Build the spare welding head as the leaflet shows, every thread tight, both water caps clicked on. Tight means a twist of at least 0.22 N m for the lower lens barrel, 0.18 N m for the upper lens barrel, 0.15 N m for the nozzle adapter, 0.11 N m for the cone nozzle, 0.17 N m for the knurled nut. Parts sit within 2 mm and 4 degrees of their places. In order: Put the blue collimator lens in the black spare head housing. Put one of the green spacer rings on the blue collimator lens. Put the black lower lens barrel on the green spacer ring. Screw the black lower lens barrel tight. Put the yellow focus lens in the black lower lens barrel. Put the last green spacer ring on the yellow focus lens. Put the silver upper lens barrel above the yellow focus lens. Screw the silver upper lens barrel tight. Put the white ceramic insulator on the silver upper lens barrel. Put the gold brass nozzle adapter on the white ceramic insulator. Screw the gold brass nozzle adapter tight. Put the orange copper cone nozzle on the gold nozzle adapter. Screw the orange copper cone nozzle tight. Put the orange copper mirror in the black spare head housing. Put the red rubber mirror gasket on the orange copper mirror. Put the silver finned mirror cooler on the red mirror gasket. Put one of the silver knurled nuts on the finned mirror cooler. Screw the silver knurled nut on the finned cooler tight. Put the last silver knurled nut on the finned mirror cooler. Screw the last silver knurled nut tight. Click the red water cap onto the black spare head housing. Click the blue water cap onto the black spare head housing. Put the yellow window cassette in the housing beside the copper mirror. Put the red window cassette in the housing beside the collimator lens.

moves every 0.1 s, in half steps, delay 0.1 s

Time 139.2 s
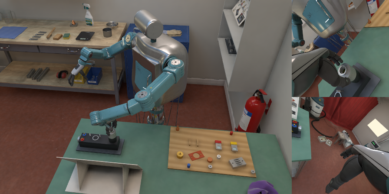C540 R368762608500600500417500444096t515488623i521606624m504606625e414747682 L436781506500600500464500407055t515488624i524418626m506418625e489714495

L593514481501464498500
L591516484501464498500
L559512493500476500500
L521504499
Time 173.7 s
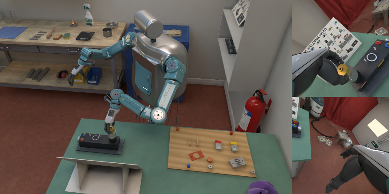C540 R368762608500600500417500444096t515488623i521606624m504606625e414747681 L435780506500600500531500595041t515481624i524425625m506426625e508749500

L499500502
L499500502500502500500t500495500i500504500m500505500e499494494
L500500500500506500500
L500500500500524500500t500495500i500504500
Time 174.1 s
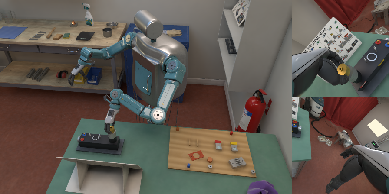C540 R368762608500600500417500444096t515488623i521606624m504606625e414747681 L435780506500600500531500595040t515481624i524426625m506426625e508748500

L500500500500552500500t500501500i500504500m500499500
L500500500500578500500t500499500i500499500m500501500
L500500500501594498500t500491499i499502500m500504499
L500500500501600498500t501483496i499505499m500509498e571456454
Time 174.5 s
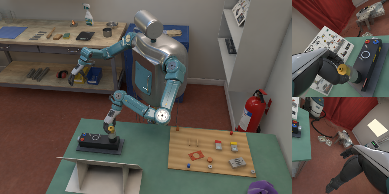C540 R368762608500600500417500444096t515488623i521606624m504606625e414747681 L435780506500600499562500579036t515480625i524429625m506428625e515745494

L501500498502602501500t501478494i499510498m500511497
L501500498502602501500
L500500497503600500500t500479494i499510497m500512496
L498500499503598500500
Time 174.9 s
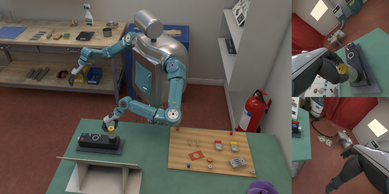C540 R368762608500600500417500444096t515488623i521606624m504606625e414747682 L435780506501600499599499516032t516476624i524430625m506429625e528736486

L498500499503596500500i499510498
L498498499502598501500
L498498499502600501500
L498498499501602498500
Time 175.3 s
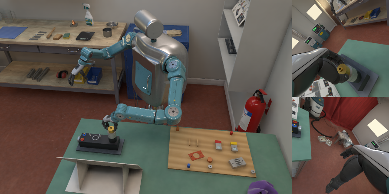C540 R368762608500600500417500444096t515488623i521606624m504606625e414747682 L436780506501600499585499447032t516477624i524430625m506430625e525732485

L497498500501604498500
L497500500501604498500
L497498500501602498500
L497498500500602500500
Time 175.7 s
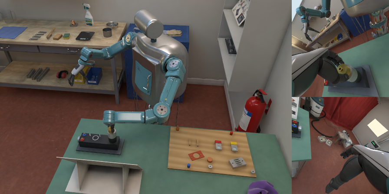C540 R368762608500600500417500444096t515488623i521606624m504606625e414747681 L436780506500600499527499404032t516477624i524430625m506430625e508731489

L497498500500604500500
L498498503500588497500
L498498503500550497500
hold
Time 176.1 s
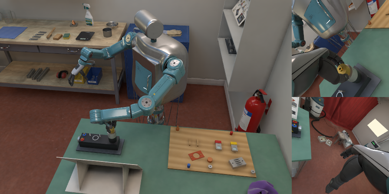C540 R368762608500600500417500444096t515488623i521606624m504606625e414747681 L435780506500600500458500409032t516477624i524430625m506430625e489726499

hold
hold
L499498502500498500500t499487497i499506499m500507498
L499498502500494500500t500498500i500501500m500501500
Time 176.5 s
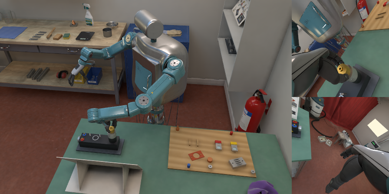C540 R368762608500600500417500444096t515488623i521606624m504606625e414747681 L435780506501600500452500413032t517477624i524430625m506430625e487725500

L499498502500486500500t500501500i500499500m500499500
L499498502500476500500t500501500i500498500m500499500
L499500502500448500500t500501500i500498500m500498500e545510469
L500500500500420500500t500502500i500497500m500497500
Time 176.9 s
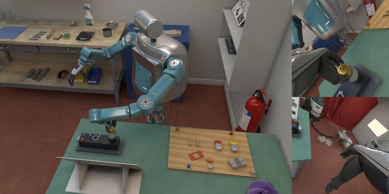C540 R368762608500600500417500444096t515488623i521606624m504606625e414747682 L435780506500600500465500406036t517479625i525428626m507428626e489726499

L501500498500400500500
L501500498500392500500t500502500
L503500500500388500500e609516461
L503500500499388502500t499500500
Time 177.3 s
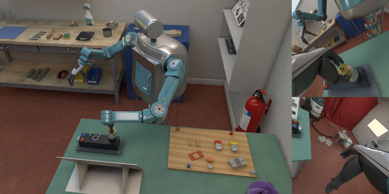C540 R368762608500600500417500444096t515488623i521606624m504606625e414747682 L435780506501600499536499407041t516481625i525426626m507425626e507731490

L503500500500394503500i499500500
L502500501502400504500
L500500500502402501500
L499502502500404500500
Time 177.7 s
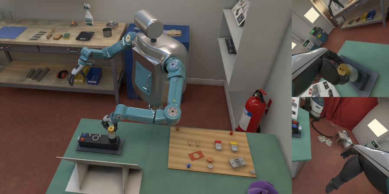C540 R368762608500600500417500444096t515488623i521606624m504606625e414746682 L435780506501600499591499458041t516481625i524426626m507425626e525731484

L499502502500400500500e507530511
L499500502500394503500
L500498500499390502500
L498498499499388502500
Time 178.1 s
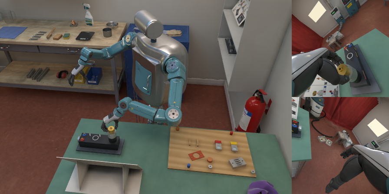C540 R368762608500600500417500444096t515488623i521606624m504606625e414747681 L435780506501600500595499531041t516481625i524426626m507425626e527737486

L498500499497386500500
L500500500498386499500
L502502501498408499500
L502502501498452499500
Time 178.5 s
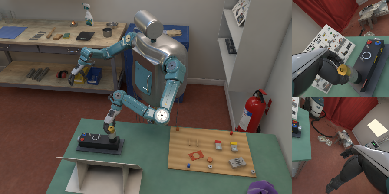C540 R368762608500600500417500444096t515488623i521606624m504606625e414747681 L435779506499600500543500590041t516481625i524426626m507425626e513746496

hold
L503500500500498497500
hold
L499500502
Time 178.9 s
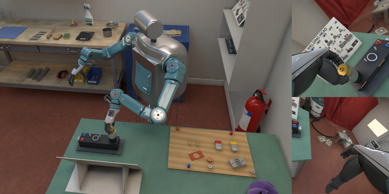C540 R368762608500600500417500444096t515488623i521606624m504606625e414747681 L435779506500600500531500595041t516481625i524426626m507425626e508748500

L499502502500502500500t499494500i500506500m500506500
L500502500500504500500
L500500500500520500500i500506500m500506500e515488484
L500500500500550500500t500497499i500502499m500502499
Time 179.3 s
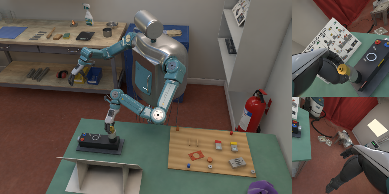C540 R368762608500600500417500444096t515488623i521606624m504606625e414747681 L435780506500600500534500594035t515478625i524429626m507428626e508748500

L500500500500576500500t501488497i499505498m500506497
L500500500501592498500t501480495i499508498m499509497
L500500500501600498500t501478494i499510498m499510496
L501500498502604501500e565454459
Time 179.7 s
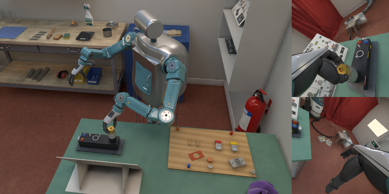C540 R368762608500600500417500444096t515488623i521606624m504606625e414747681 L435780506501600499580499561032t516477624i524431625m506429625e518743492

L500500497502602501500m500510497
L500500497502600501500
L500500497503598500500
L498500499503596500500
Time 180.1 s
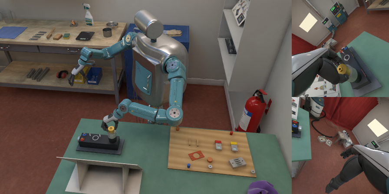C540 R368762608500600500417500444096t515488623i521606624m504606625e414747681 L435780507501600499600499491032t516477624i524431625m506429625e528734485

L497500498502598501500
L497500498500600500500
L497500498500602500500
L496500499501602498500
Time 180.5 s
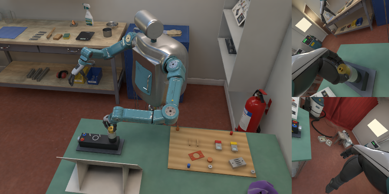C540 R368762608500600500417500444096t515488623i521606624m504606625e414747681 L435780506501600499569499428032t517477624i524431625m506430625e522731485

L497500500501604498500
L497500500501604498500t498479494
L497500500500604500500
L496500502500604500500
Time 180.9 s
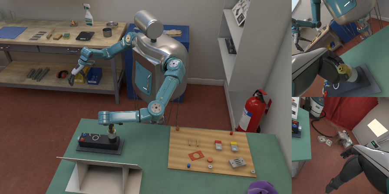C540 R368762608500600500417500444096t515488623i521606624m504606625e414747681 L435780506500600500501500400032t517477624i524431625m506430625e503730491

L496498502498590499500
L496498502500552497500
hold
L498498503500504500500
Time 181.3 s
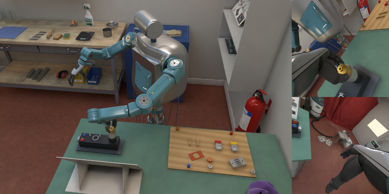C540 R368762608500600500417500444096t515488623i521606624m504606625e414747681 L435780506501600500452500412032t517476624i524431625m506429625e488725500

hold
hold
L498500503500498500500t498486497i499507498m500507498
L498500503500494500500t499497500i500502500m500502500
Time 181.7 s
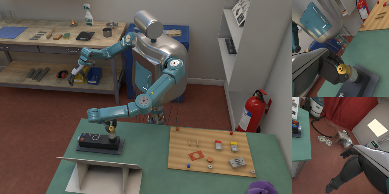C540 R368762608500600500417500444096t515488623i521606624m504606625e414747681 L435780506500600500452500413032t517477624i524431625m506429625e487725500

L496500502500486500500t500501500i500499500m500499500
L496500502500476500500t500501500i500498500m500498500
L498500503500448500500t500501500i500498500m500498500e545508469
L499500502500420500500t500502500i500498500m500498500
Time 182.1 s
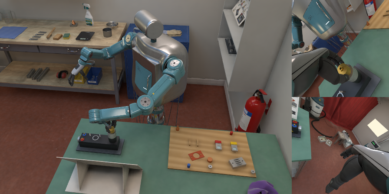C540 R368762608500600500417500444096t515488623i521606624m504606625e414747681 L435780506500600500465500406036t517479625i525428626m507428626e489726499

L501500498500400500500t500502500i500498500m500498500
L503500500500392500500
L503500500500388500500
L500500500502388501500i499499500e601506467
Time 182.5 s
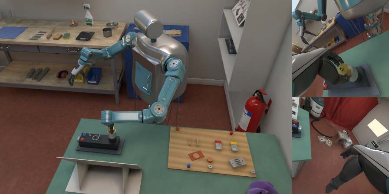C540 R368762608500600500417500444096t515488623i521606624m504606625e414747682 L435780506501600499536498407040t516481625i525426626m507426626e507730489

L500498500500394503500t499500500
L502498501500400503500
L500500503500402503500e547512498
L500502503502404501500
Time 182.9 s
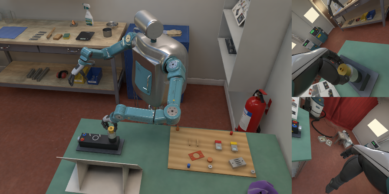C540 R368762608500600500417500444096t515488623i521606624m504606625e414747681 L435780506501600499591499458041t516481625i524425626m507425626e525731484

L500500500502400501500
L498500499499394502500
L497500500499390502500
L497498500499386502500
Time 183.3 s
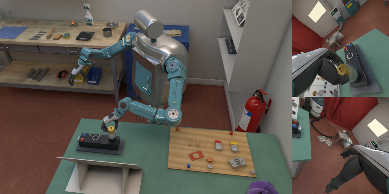C540 R368762608500600500417500444096t515488623i521606624m504606625e414747681 L435780506501600500595499531041t515481625i524425626m507425626e527736486

L498500499500386500500
L500500500498388499500
L502500501497408498500e424524549
L502500501497450498500
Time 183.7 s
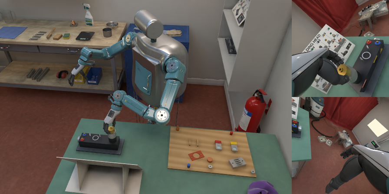C540 R368762608500600500417500444096t515488623i521606624m504606625e414747681 L435780506499600500544500590041t515481625i524425626m507425626e513746496

hold
hold
hold
L499502502501504498500t500494500i500506500m500506500
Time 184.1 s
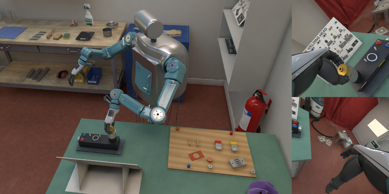C540 R368762608500600500417500444096t515488623i521606624m504606625e414747681 L435780506500600499531501595041t515481625i524425626m507425626e507747499

L499502502501512498500
L501500498500538500500i500506500m500506500
L503500500500566500500t499500500m500500499
L503500500500586500500t499491498i500504499m500505498
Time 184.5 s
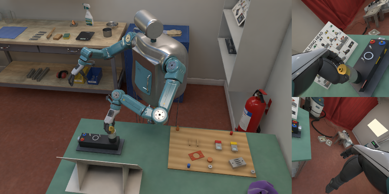C540 R368762608500600500417500444096t515488623i521606624m504606625e414747682 L435780506501600499549500587034t516479625i524430626m507429626e510746497

L502500501503598500500t500483496i499507498m500508497
L500500500503602500500t501476493i499510497m499511496e567454456
L501500498502604501500t501478494
L501500498502602501500t501478494i499511498m500511497
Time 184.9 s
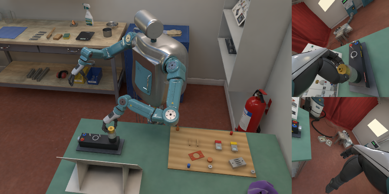C540 R368762608500600500417500444096t515488623i521606624m504606625e414747682 L435780507501600499594499534032t516477624i524431625m506430625e524739488

L500500497502598501500m500511497
L500500497503596500500i498511497
L498500499501594498500e475476493
L498500499500596500500
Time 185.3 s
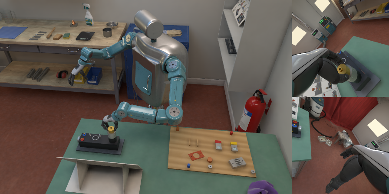C540 R368762608500600500417500444096t515488623i521606624m504606625e414747682 L435780507501600499593499464031t516477624i524431626m506430625e528732484

L497500498502600501500
L497500498503602500500
L497500498501602498500
L497500500500604500500t498478494m500510497
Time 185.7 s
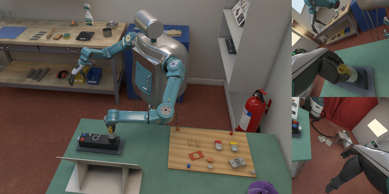C540 R368762608500600500417500444096t515488623i521606624m504606625e414747681 L435780506501600500546499411032t517477625i524431625m506430625e516730486

L497500500500604500500e398472540
L497500500500604500500
L496500502500602500500
L496500502500572497500
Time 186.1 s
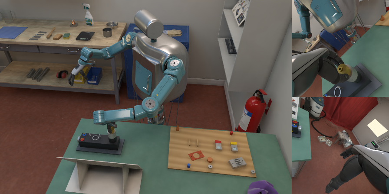C540 R368762608500600500417500444096t515488623i521606624m504606625e414746681 L436780506500600500473500404032t517477625i524431625m506430625e496726494

L496498502500534497500
hold
hold
L500500500
